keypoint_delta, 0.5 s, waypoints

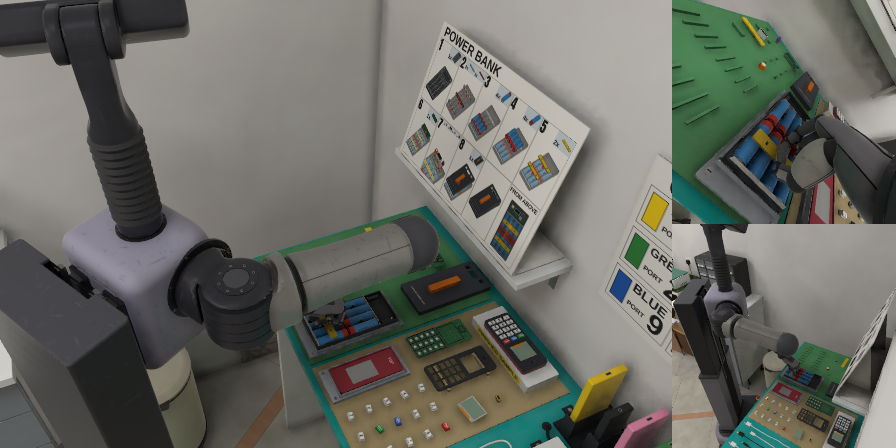R -18 1023 816, 0 100 0, 92 -1 40, 0, tips 14 34 90, 16 41 91, 6 38 52, -8 37 47. Base. Camera 1052, 0 67 74, 100 0 0

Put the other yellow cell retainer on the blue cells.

R515480531486499498508500508t500488501i498516501m500499510r500497508 B500500500
